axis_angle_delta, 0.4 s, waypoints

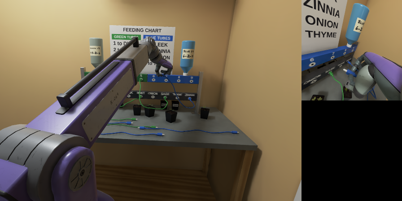R 789 43 277, 35 16 -92, 72 -68 15, 0, tips 18 35 106, 19 56 103, 7 32 74, -8 28 70, -16 29 62. Base. Camera -89 -281 402, 87 40 -28, 42 -91 3

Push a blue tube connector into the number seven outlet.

position: 6.5 0.5 -3.6; rotation: -0.14 0.07 -0.99 16.3; thumb: 0.3 2.1 -1.5; index: 0.4 -1.7 -1.3; middle: 0.0 0.0 0.0; ring: 0.0 0.0 -0.3; little: 0.1 0.0 0.3
base: 0.0 0.0 0.0
